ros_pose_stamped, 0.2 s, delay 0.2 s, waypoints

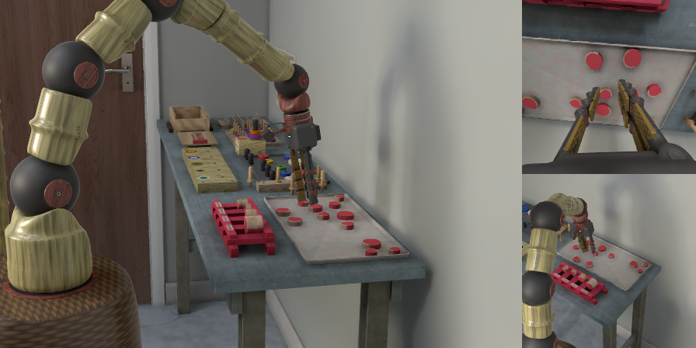R 679 79 66, 15 -9 -99, 19 98 -6, 36. Base. Camera -275 -1408 600, 47 84 -27, 88 -48 1
pose: {position: {x: 0.6788, y: 0.0786, z: 0.0662}, orientation: {x: 0.092, y: 0.992, z: -0.037, w: 0.078}}
gripper: {position: 0.0356}
base: {forward: 0.0000, left: 0.0000, turn_left: 0.000}

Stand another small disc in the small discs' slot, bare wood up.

pose: {position: {x: 0.6963, y: 0.0690, z: 0.0482}, orientation: {x: 0.307, y: 0.952, z: 0.000, w: -0.001}}
base: {forward: -0.0001, left: 0.0000, turn_left: 0.000}
